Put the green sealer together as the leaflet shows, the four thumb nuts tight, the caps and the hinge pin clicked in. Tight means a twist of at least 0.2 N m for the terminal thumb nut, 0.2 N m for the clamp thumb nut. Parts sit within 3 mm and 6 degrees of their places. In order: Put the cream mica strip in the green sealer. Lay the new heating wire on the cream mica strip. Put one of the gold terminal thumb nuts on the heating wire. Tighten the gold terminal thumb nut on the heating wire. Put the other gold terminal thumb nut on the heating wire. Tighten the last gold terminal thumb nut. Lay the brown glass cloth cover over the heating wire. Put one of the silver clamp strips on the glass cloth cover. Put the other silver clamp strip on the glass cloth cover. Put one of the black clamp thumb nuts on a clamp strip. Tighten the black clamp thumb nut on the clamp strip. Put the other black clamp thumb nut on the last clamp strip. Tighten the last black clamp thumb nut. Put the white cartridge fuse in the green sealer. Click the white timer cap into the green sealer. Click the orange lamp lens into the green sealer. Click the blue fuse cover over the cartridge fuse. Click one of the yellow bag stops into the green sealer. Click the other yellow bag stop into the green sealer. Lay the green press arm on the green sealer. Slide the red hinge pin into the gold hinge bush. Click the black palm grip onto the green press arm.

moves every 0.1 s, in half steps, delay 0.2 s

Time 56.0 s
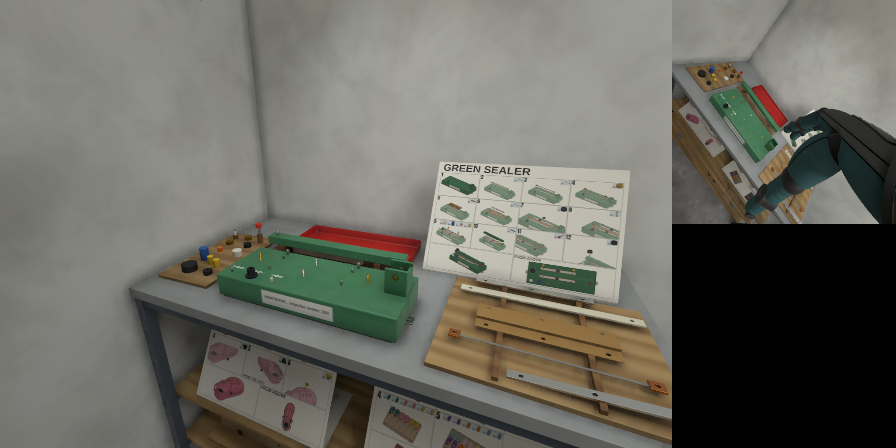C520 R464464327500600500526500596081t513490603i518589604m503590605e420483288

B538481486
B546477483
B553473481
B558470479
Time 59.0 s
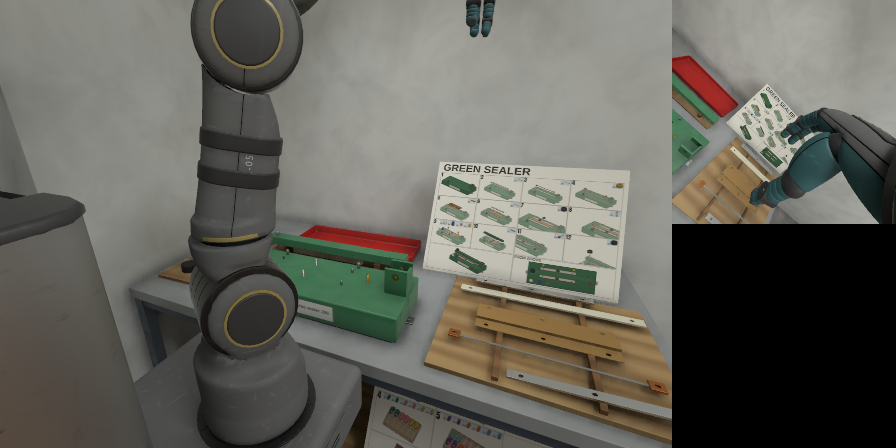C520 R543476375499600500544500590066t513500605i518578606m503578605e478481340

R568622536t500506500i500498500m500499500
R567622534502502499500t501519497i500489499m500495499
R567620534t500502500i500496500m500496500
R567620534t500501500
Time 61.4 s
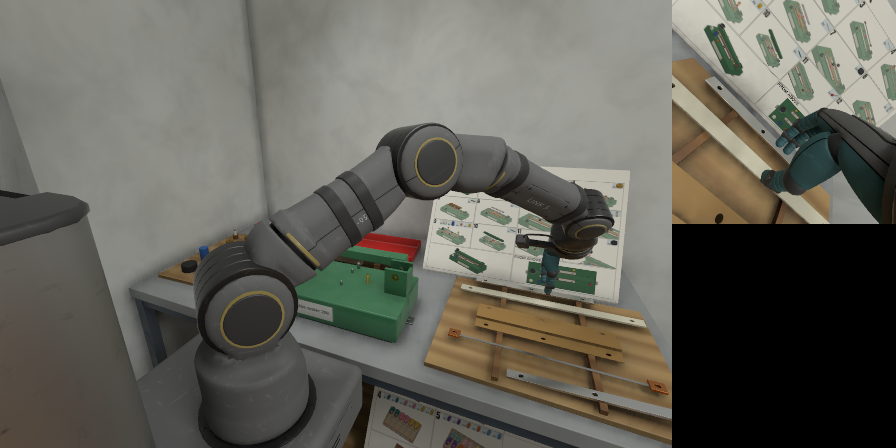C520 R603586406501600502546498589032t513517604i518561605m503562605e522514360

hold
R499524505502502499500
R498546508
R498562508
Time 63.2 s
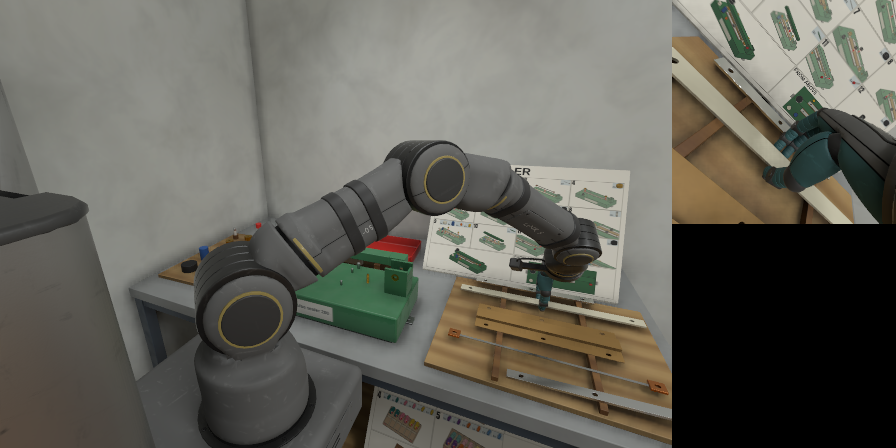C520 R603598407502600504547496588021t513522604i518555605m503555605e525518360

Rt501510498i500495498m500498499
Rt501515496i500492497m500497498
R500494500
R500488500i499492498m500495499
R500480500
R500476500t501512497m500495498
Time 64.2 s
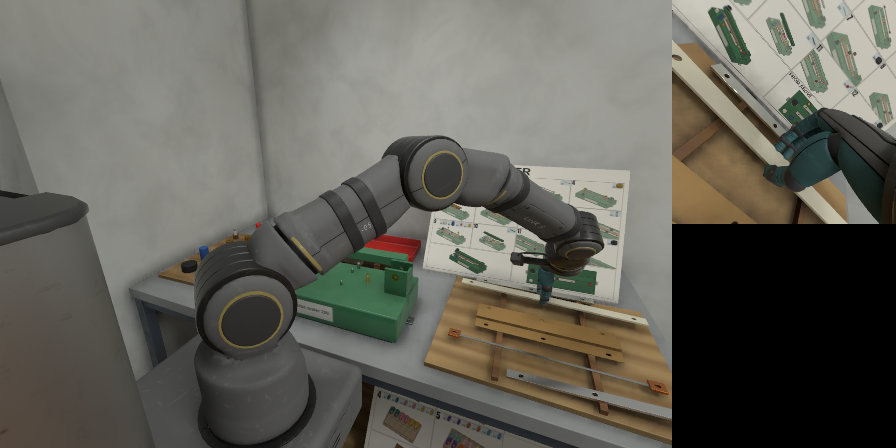C520 R603594407502600504547496588018t513523604i518553605m503553605e524517360

hold
R478482518
R455466537
R425456562
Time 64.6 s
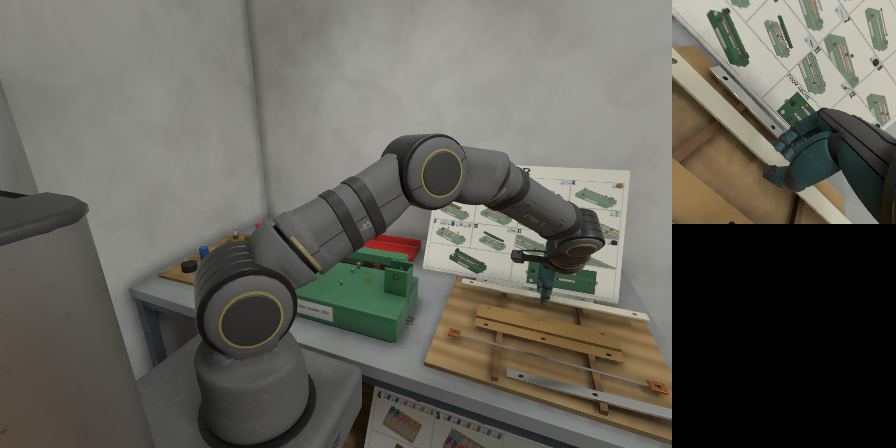C520 R603594407502600504547496588018t513523604i518552605m503553605e524517360

R406460576
R395466585499498503500
R389470586
R387470583
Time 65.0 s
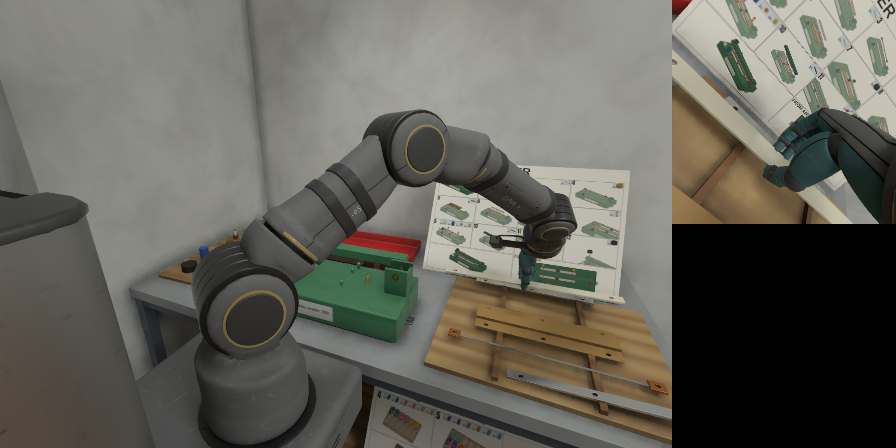C520 R594588415502600504547495588018t513523604i518552605m503553605e517508362

R381470575
R375470564501498502500
R370472551
R365472540
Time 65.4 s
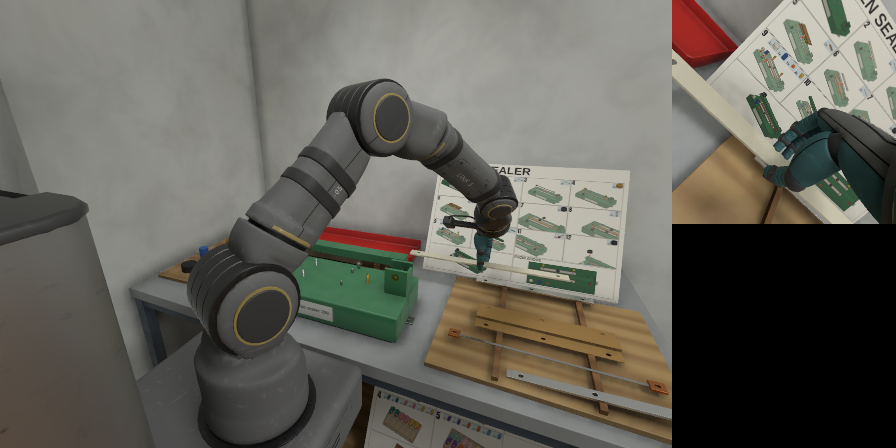C520 R575583429501600504546496588018t513523604i518552605m503553605e507500366

R363474529
R362474519499498503500
R361476510
R360478501
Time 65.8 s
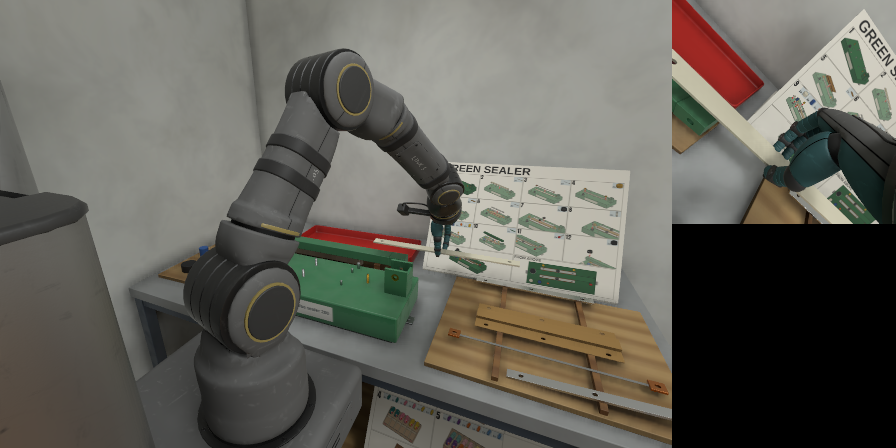C520 R553579437501600505546496589018t513523604i518552605m503553605e494492365

R360478496
R360478489
R362480485
R369482484499498503500
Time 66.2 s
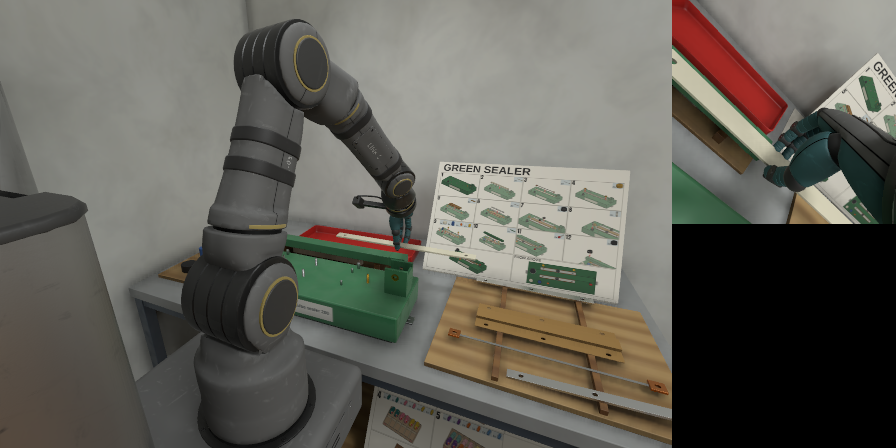C520 R530575438500600504545496589018t513523604i518552605m503553605e481485359

R378482485
R378484485
R373482484
R373490484
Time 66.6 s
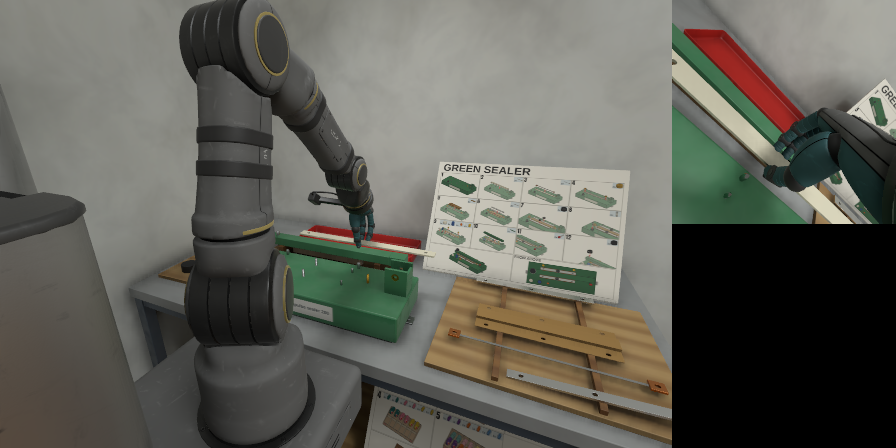C520 R508572435500600504544496589018t513523604i518552605m503553605e473482349

R380506484
R404532488
R438556494
R470558497
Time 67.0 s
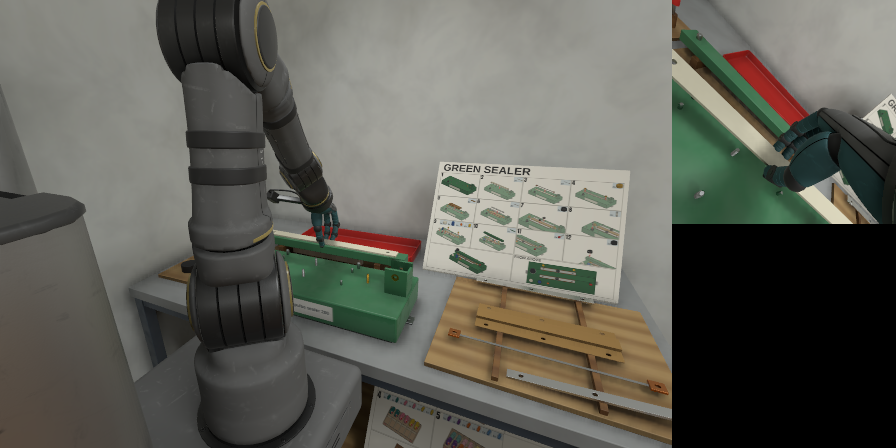C520 R487570433500600504544496590018t513523604i518552605m503553605e472481341

R490540499
R497518499
hold
hold
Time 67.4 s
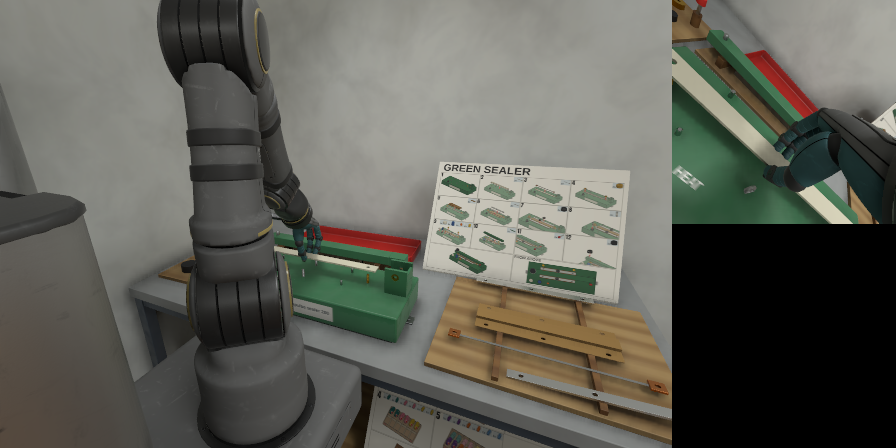C520 R479578432500600504544497590018t513523604i518552605m503553605e470481346

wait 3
Rt502514497m501496499
R504498502
hold
hold
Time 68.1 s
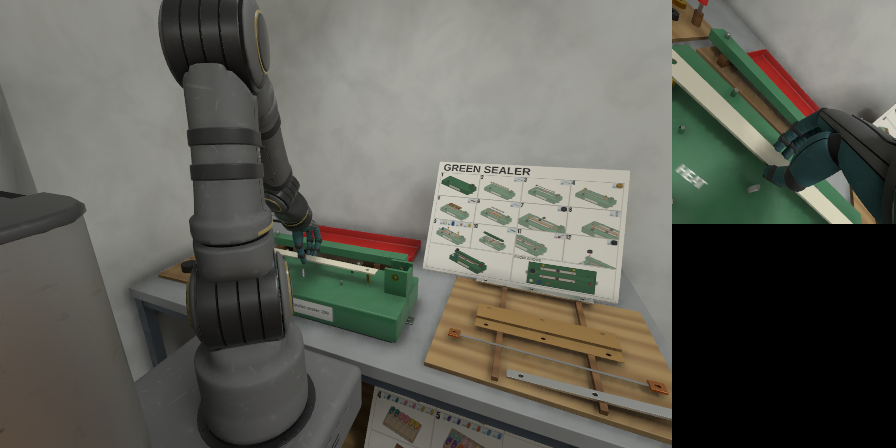C520 R479579432499600504544497590018t513523604i518552605m504553605e470481346

hold
R502500499
hold
hold
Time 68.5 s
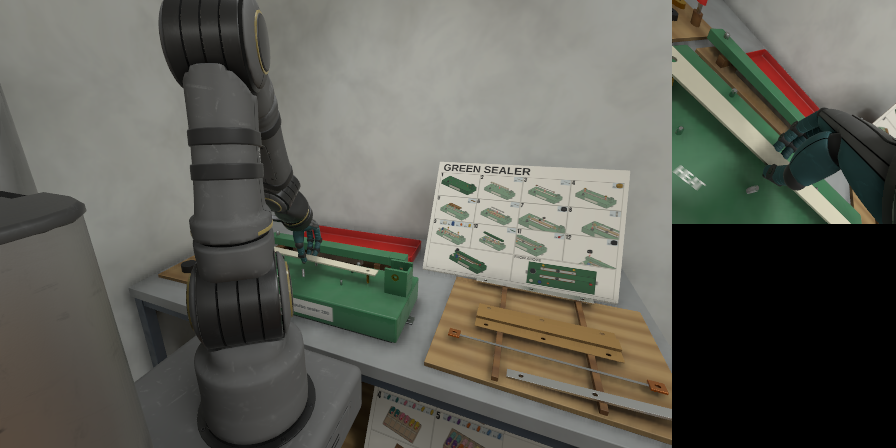C520 R479579432499600504544497589018t513523605i518552605m504553605e470481346

R501502502498500497500
R500504504496502493500
R500506504
R502508503
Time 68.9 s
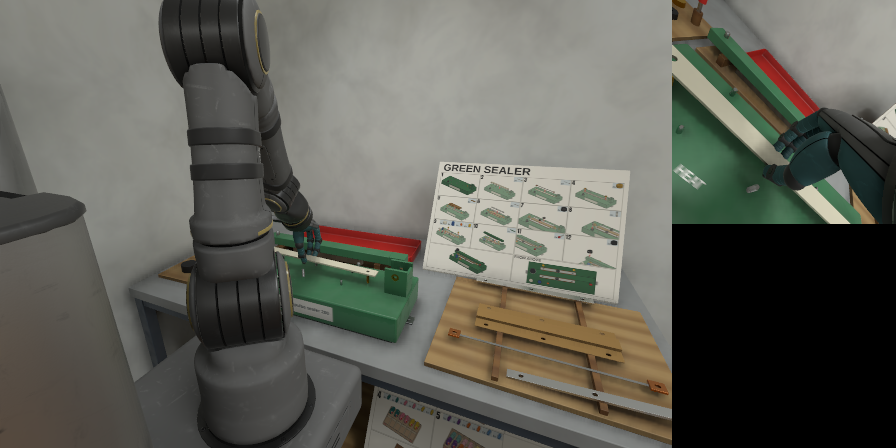C520 R479579432500600504544497590018t513523605i518552605m504553605e470481346

R503508501499500498500
R503508501
R502510499
R500510500
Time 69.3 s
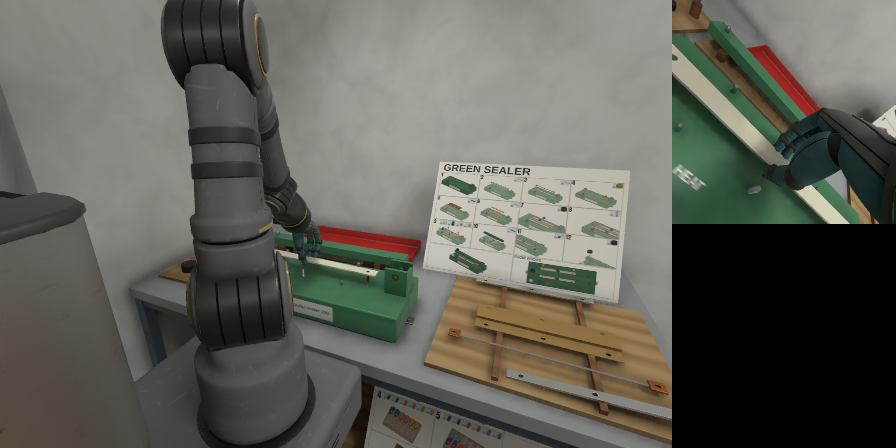C520 R479580433503600502545497589018t513523605i518552605m504553605e469482349

R500512500
R501510502
R503508501
hold
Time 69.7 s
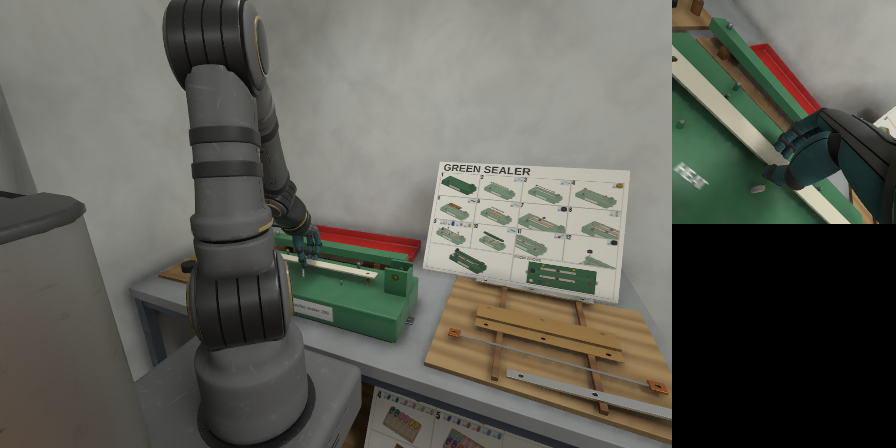C520 R479582433503600502545497589018t513523605i518552605m504553605e469482350

hold
hold
R500506500
R500512500
R500516500
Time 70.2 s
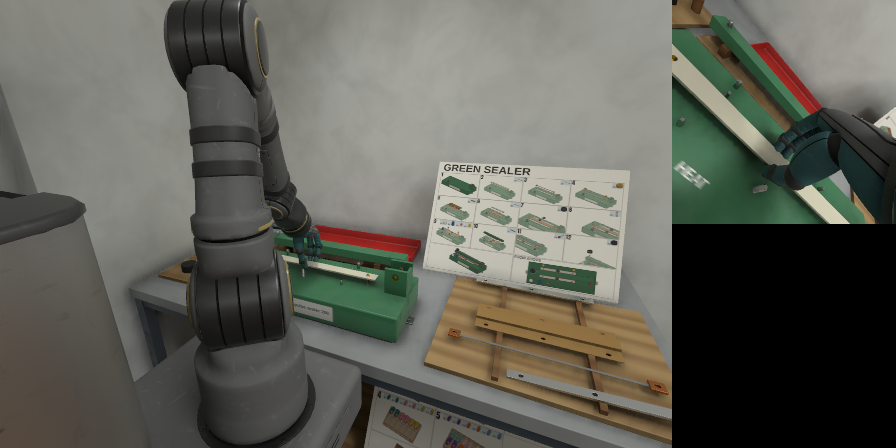C520 R479583433503600502545497589018t513523605i518552605m504553605e469482351

R502518499
hold
hold
hold
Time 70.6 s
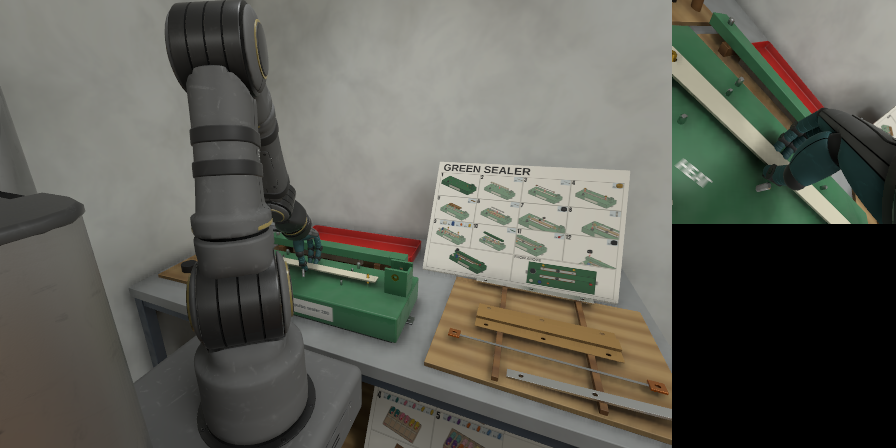C520 R479585432503600503545496589017t513523605i518552605m504553605e468482352

hold
Rt501510497i499494498m500497499
R501504502499498498500t500504499i500498499m500499499
Rt500499500i500501500m500501500
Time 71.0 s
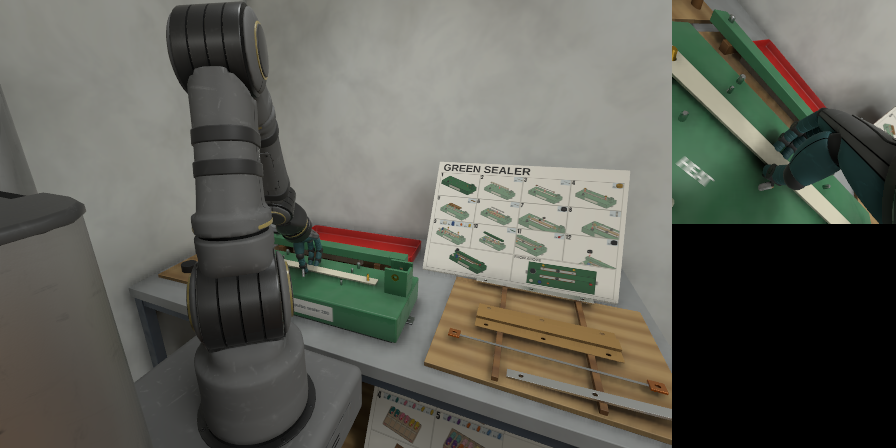C520 R479586432503600502545497589017t514523605i518552605m504553605e468482353

Rt500498500i500501500m500501500
Rt500498500i500502500m500502500
R500504500500500500500t500497500i500502500m500503500
Rt500495500i500503500m501504500
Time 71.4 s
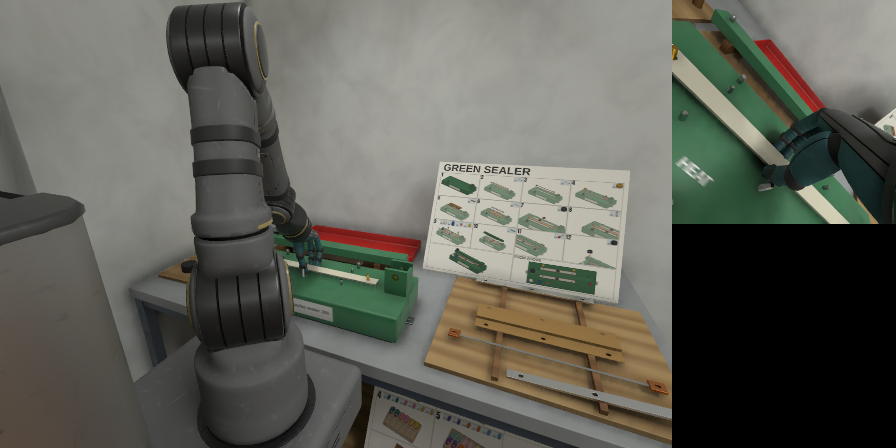C520 R479586433503600502545497589020t514522605i518554605m503554606e468483353

Rt500494500m501504500
hold
Rt500493501m501503500
Rt500492501
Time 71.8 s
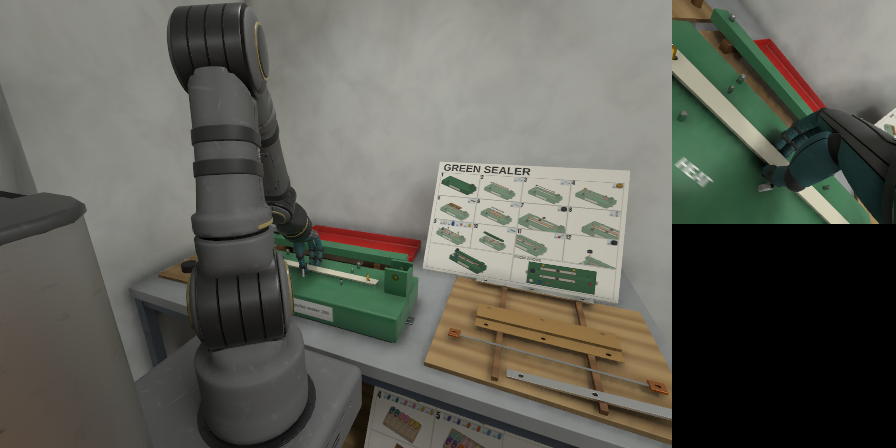C520 R480586433503600502545497589023t514522604i518557605m504558605e468483353

hold
R499502498t500491501
R499500498t500490501m501500500
R499496498m500499500
R498482497t500489500
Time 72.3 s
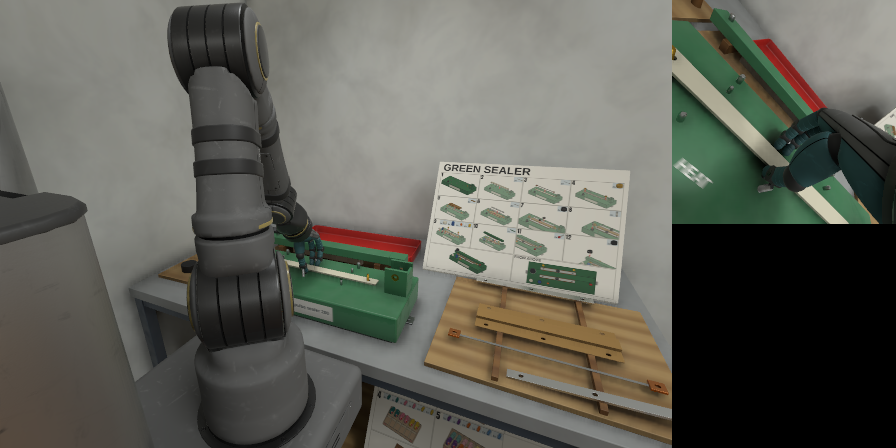C520 R480586433503600502545497589025t514521604i518557605m504559605e468483353

R498466497
R498456497
R499456498t497493500m500499500
R502470499t497500500i499500500
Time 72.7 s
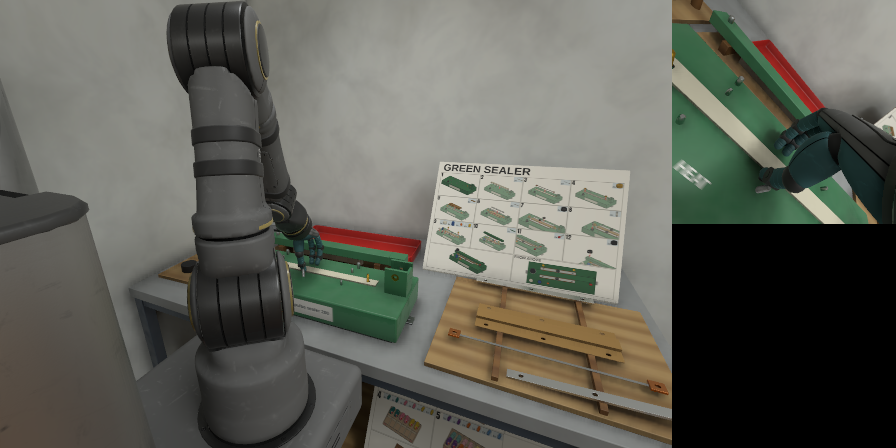C520 R479584433503600502545497589029t516517604i518558605m504559605e468482352

Rt499510499i499497499m500498499
R503494501t499504500i500501500m500501500
Rt500506500m500501500
Rt500504500i500499500m500499500
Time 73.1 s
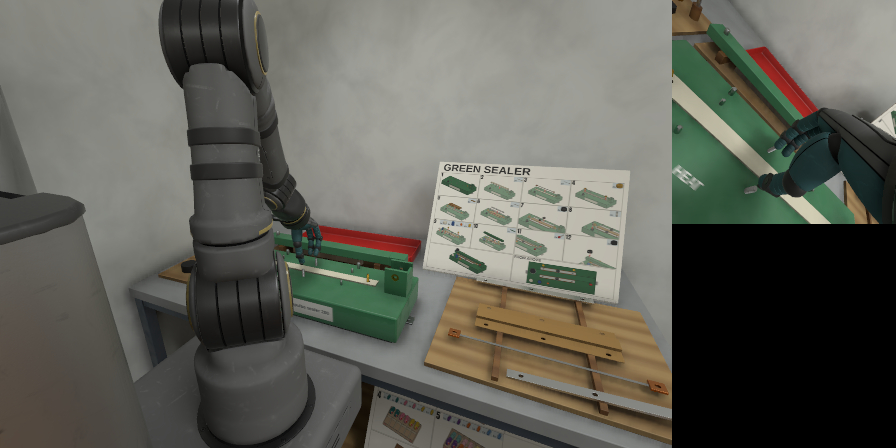C520 R479578432503600502545497589031t513514604i518557605m504558605e469481347

Rt500502500i500501500m500501500
R501500502t500499501i500502501m499500500
Rt500492501i499511502m500495497
Rt500483502i498518502m501482481
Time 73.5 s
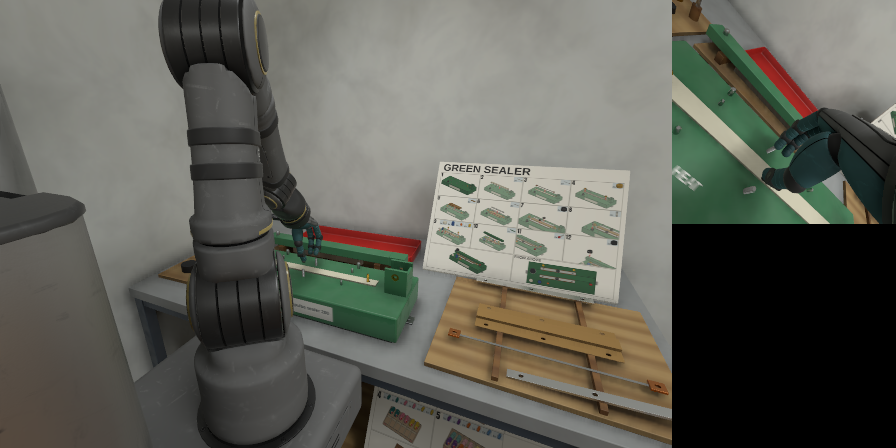C520 R479578432503600502545497589025t513520604i518557605m504558605e469481347

Rt500476499i496525499m501481469
Rt501480499i496522497m500485464
Rt500485497i498515497m500493478
Ri498506498m501498491
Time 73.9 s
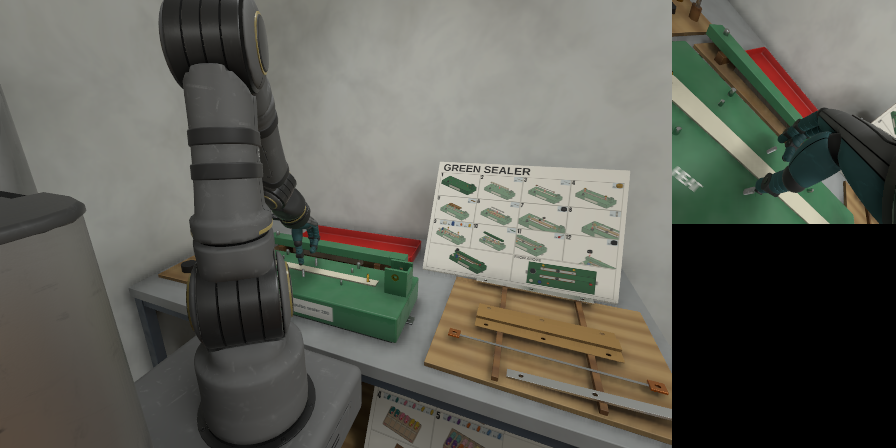C520 R479578433503600502545497589041t513505606i517574608m505542588e469481347

Rm501500495
hold
hold
R532490499t500508500i499495501
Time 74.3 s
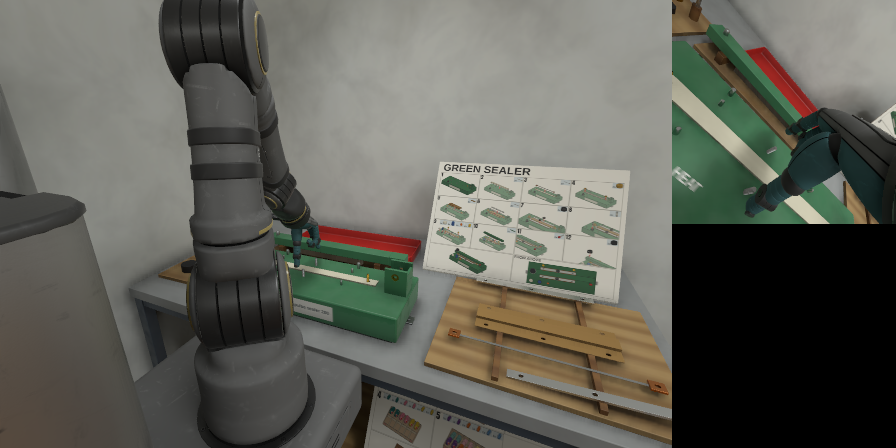C520 R479578433503600502545497589060t513490603i514589604m505536566e469481347

R566484497t500512497i499490499
R606486497t500515490i500489495
R628498495498500501500t500513487i500488488
R632506494t500511490i500489488
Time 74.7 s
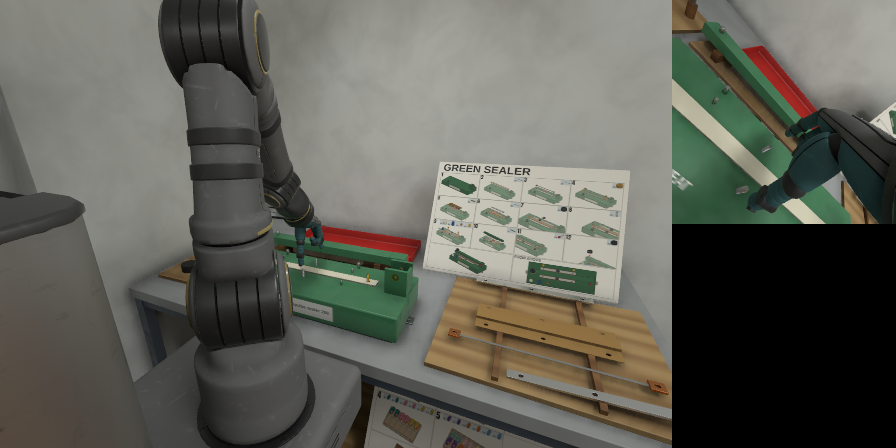C520 R483577432503600502545497589051t513497604i513583605m505537563e470481346

R628508495t500511495i500490492
R619506495502500499500t501510498i501490497
R613506494t501511499i501491499
R612508495t500504499i500499499e545510524
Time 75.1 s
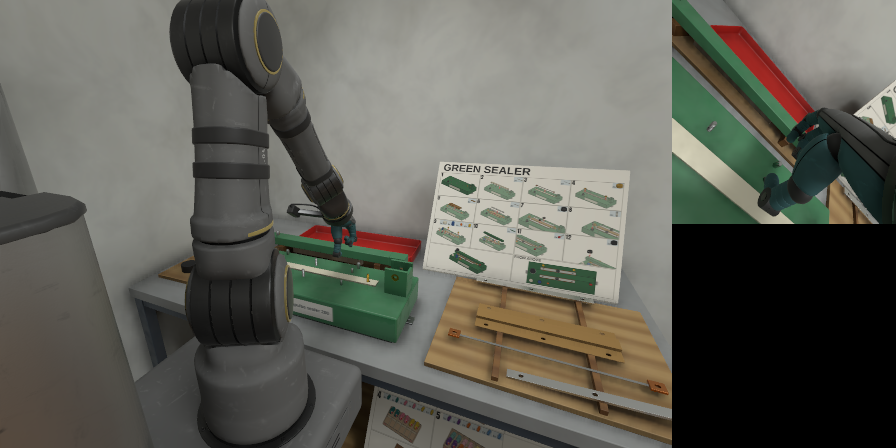C520 R503577431502600501545498589028t513512592i513568592m505537563e472482349

R618510489500500500500t500500499i500498499m500500499
R628512483t500498500i501495500
R638512472t500499500i500495500
R640512461500502500500t501503500i501496500
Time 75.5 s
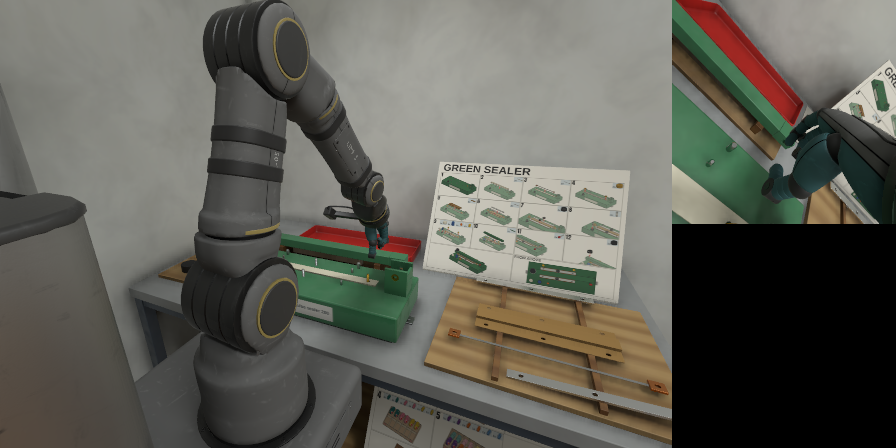C520 R521579430502600501545498589017t513520590i514562591m505537563e479483353

R637514447i500500501
R630514433t500503499i500497499
R621516417500500500500t500501500i500499500
R609516403498500501500i500498499
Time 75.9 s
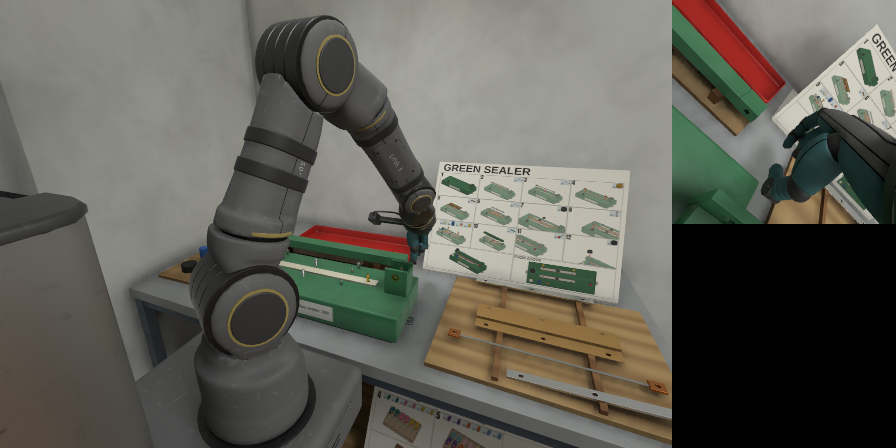C520 R543581425502600501546498589014t514521590i514557591m505537562e492487353

R595516391t500503499i500496499m500500499
R582514380t500501500i500499500m500500501
R570514373i500501501m500500501
R563514368
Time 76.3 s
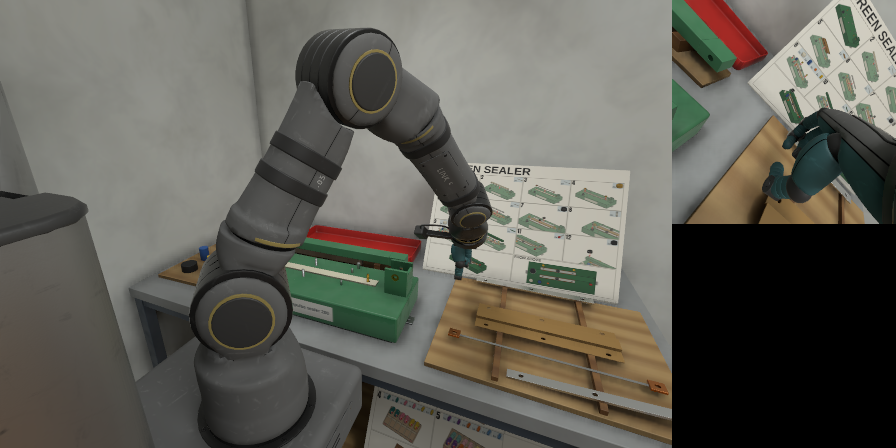C520 R562584410501600500546499589011t514522590i515555591m505536562e502490347

R557514367499502503500
R556516365
R550518378
R539522399
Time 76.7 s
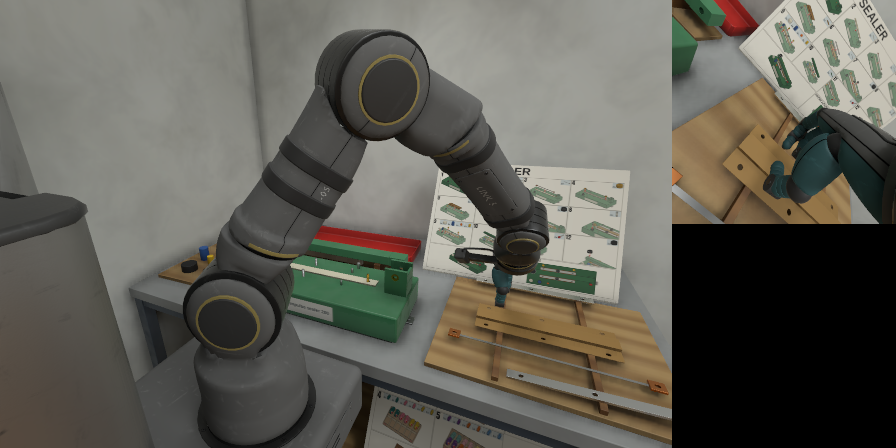C520 R573586388501600500546499589010t514523590i515555592m505536563e506492338

R527518432
R513512464
R506504487
hold
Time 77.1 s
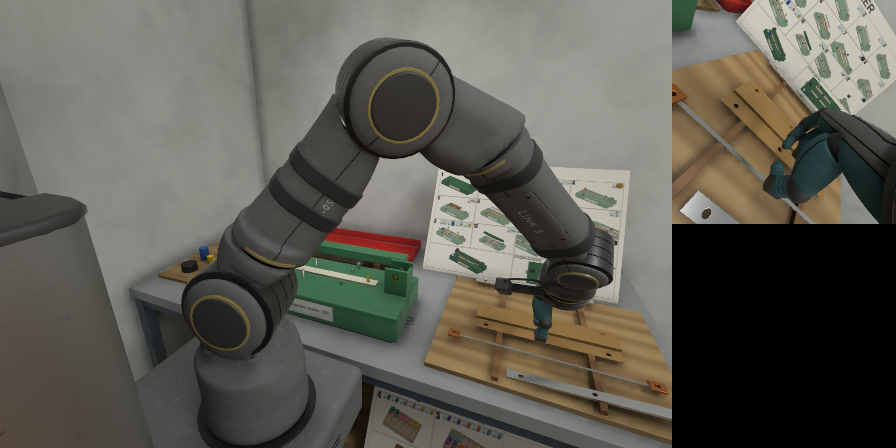C520 R580589370500600500546500589011t514523590i515556592m505536563e510495332

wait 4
R499500503
hold
hold
hold
R496524505
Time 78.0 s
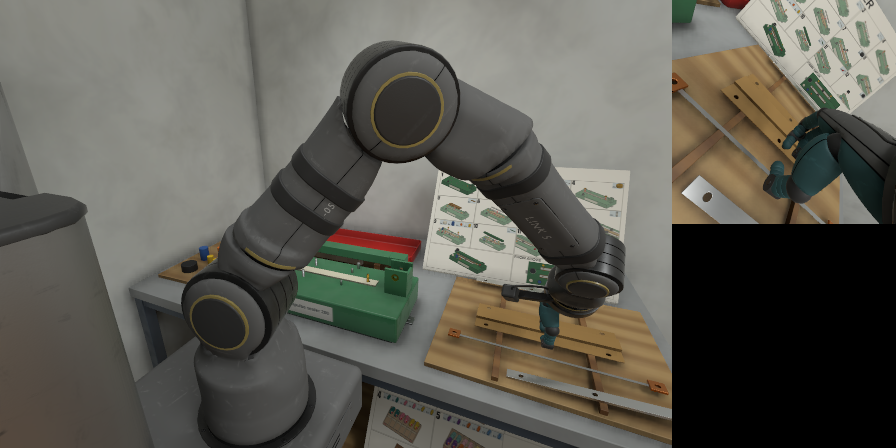C520 R581590369500600500547500589011t514523590i515556592m505536563e510495331

R494550506
R494564506
R498560504
R499540503
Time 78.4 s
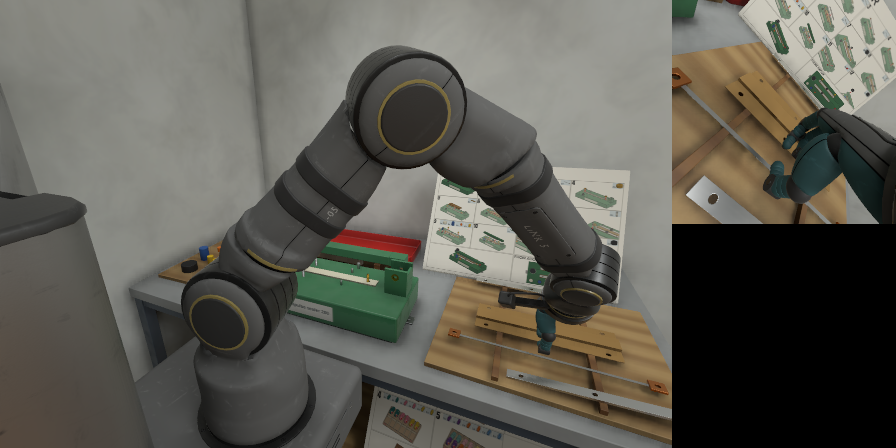C520 R580594369500600500547500589011t514523590i515556592m505536563e511496331

hold
hold
hold
R498500501
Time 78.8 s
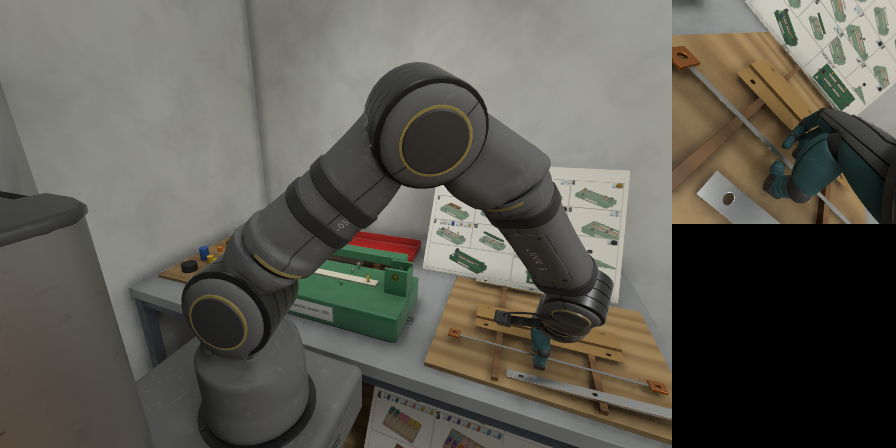C520 R580601369500600500546500589011t514523590i515556592m505536563e515500329

hold
Rt500505500i500495500
hold
Ri501495500
Ri501495500
Ri501495500
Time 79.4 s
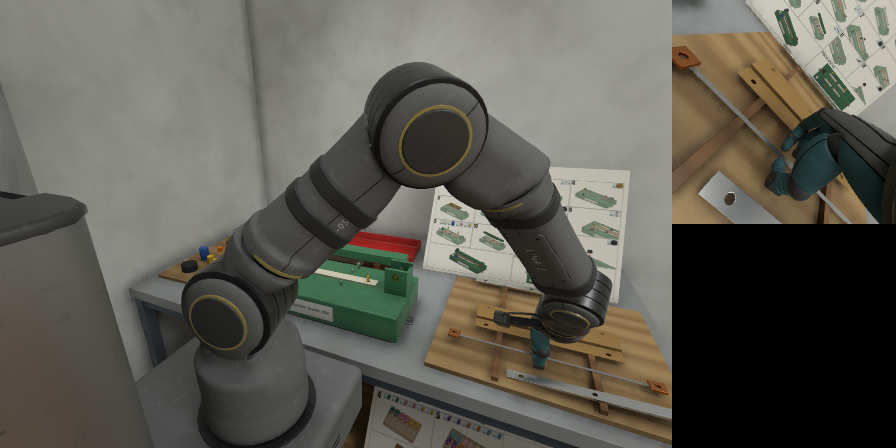C520 R580601369500600500547500589005t514527590i515552592m505536563e515500329

Rt500501500i500495500
Rt500502500i500495499
Rt500503500i500495499
Rt500504500
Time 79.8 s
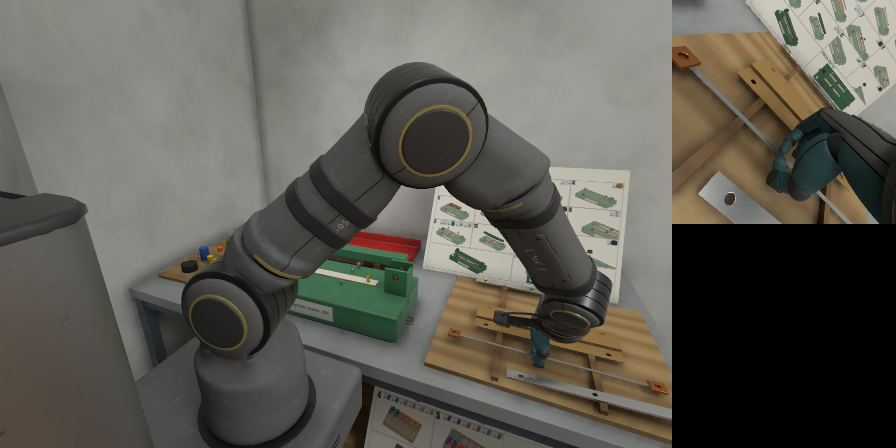C520 R580601369500600500547500589000t514529590i516546592m505536563e515500329

Rt501500500i500499500
Rt501502498i501498498m500500498
Rt501503498i501497498m500500497
R500496500t501504498i501496498
R500488500t500504499m500500497
R501482502m500500497
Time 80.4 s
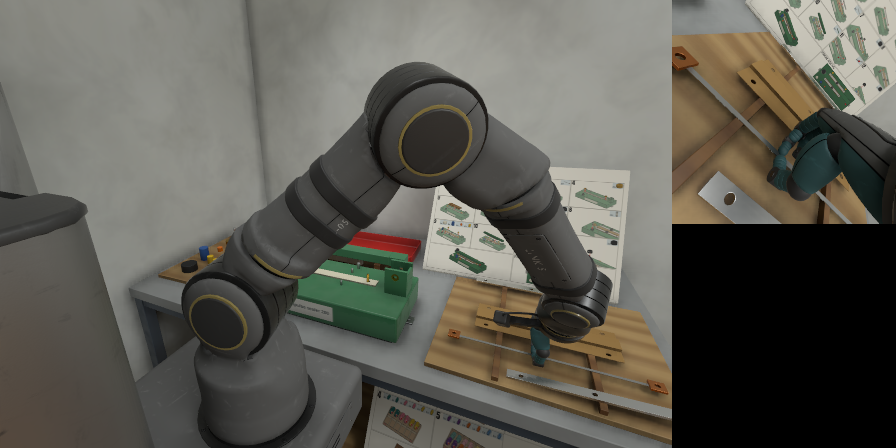C520 R580601369500600500547500589000t515530590i516544591m506537560e515500329

R501478502
R501480502t500503499i500496498m500500497
hold
hold
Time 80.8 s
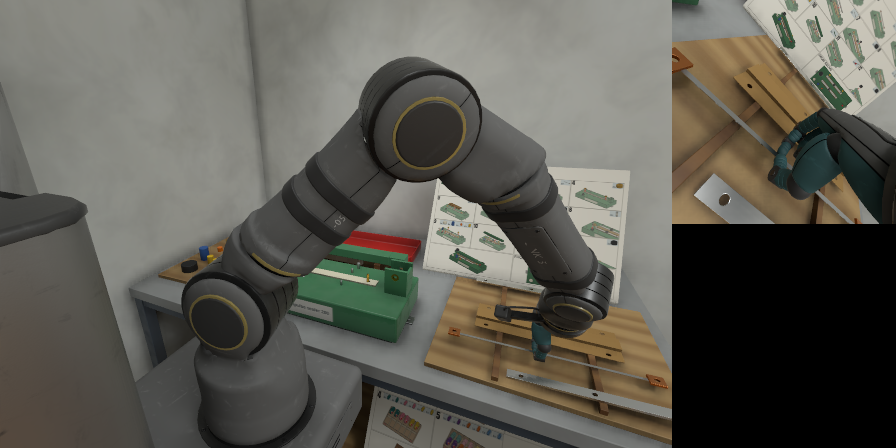C520 R580598369500600500547500589000t515532590i516543591m506537557e514499330

Rt501504499m500501498
R500498500
hold
R500494500
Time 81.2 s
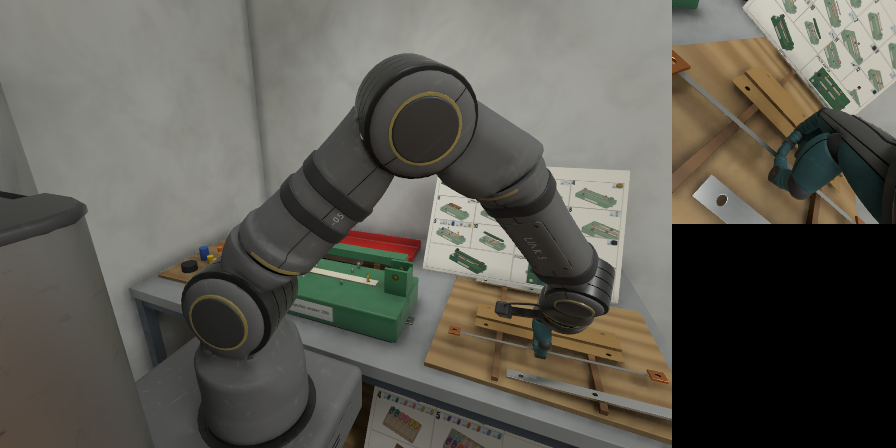C520 R580597369500600500547500589000t514532590i516542592m506537555e513498330

R501472502
R501446502
R501430502
R498430501
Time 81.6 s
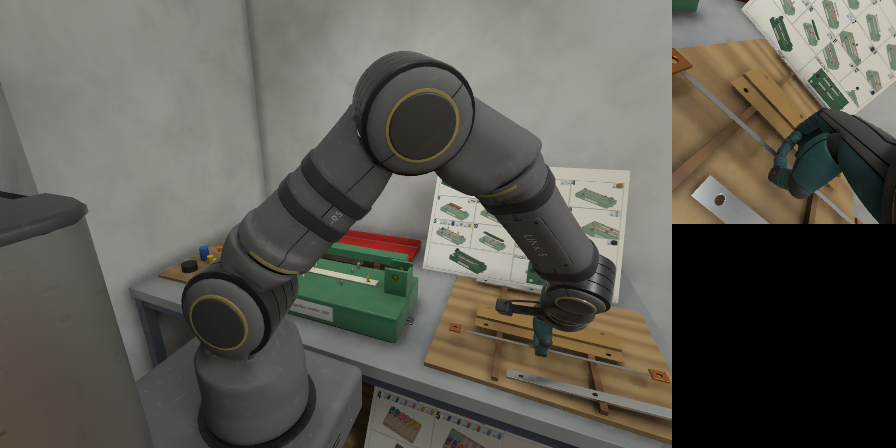C520 R580595369500600500547500589000t514532590i516542592m506538554e513498330

R498450501
hold
hold
hold
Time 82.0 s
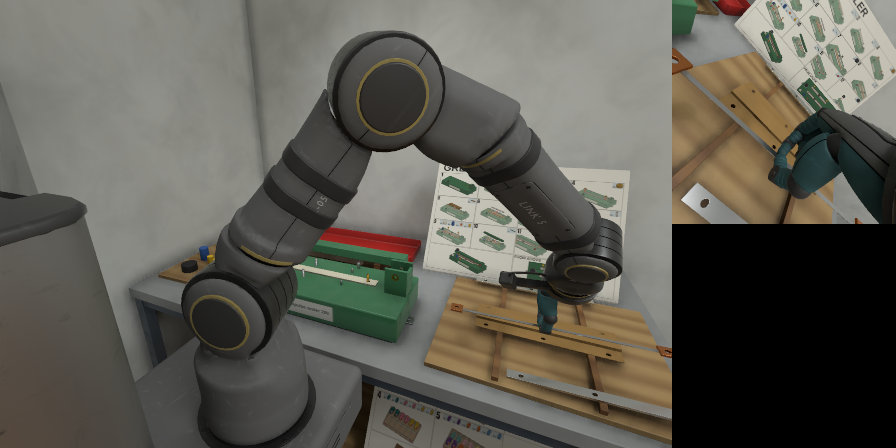C520 R580585369500600500547500589000t514532590i516542592m506538554e507493332

R501500502
hold
B499504500
B497515500
B494530500
B491544500
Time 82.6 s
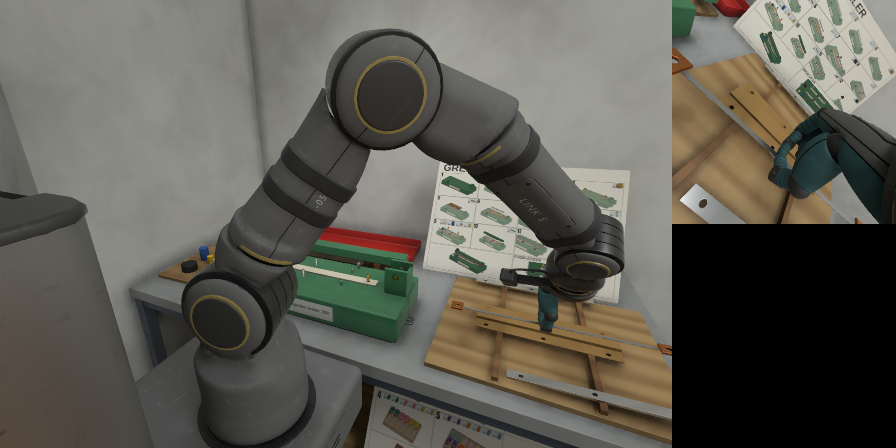C520 R580584369500600500547500589000t514532590i516542592m506538554e506493333

B489554499
B488558499
B489556499
B490549500
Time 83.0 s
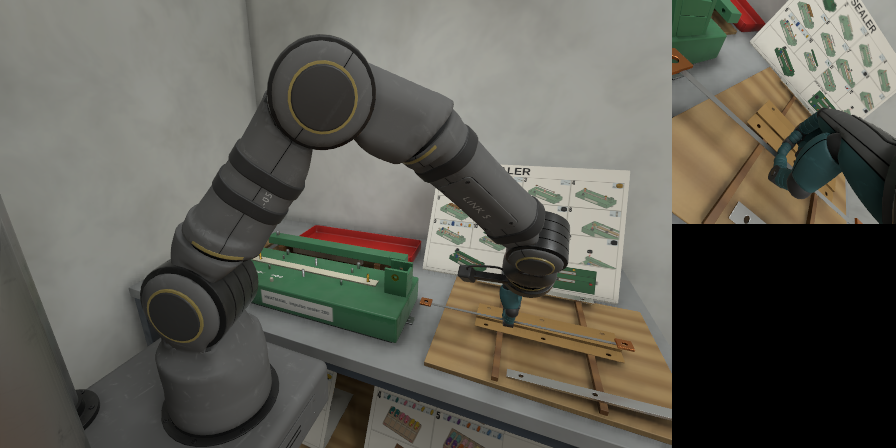C520 R564584374500600500547500588000t514532590i516542592m506538554e491493337

B493537500
B496522500
hold
hold
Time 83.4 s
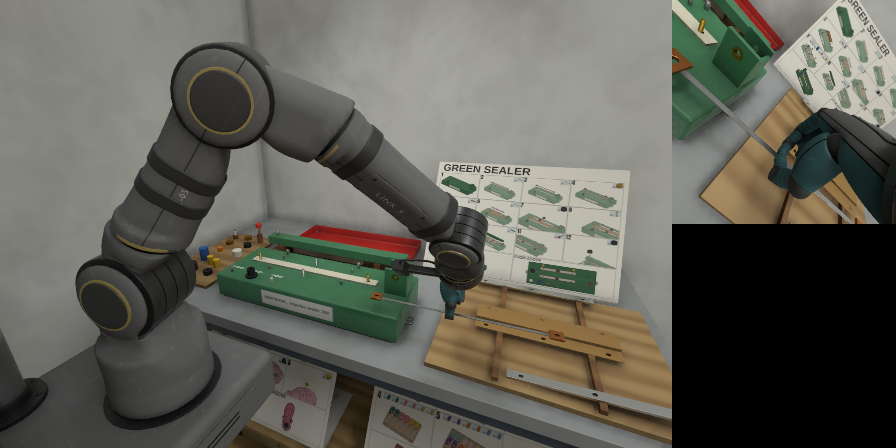C520 R543584379500600500547500588000t514532590i516542592m506538554e471493342

hold
hold
hold
R499468503
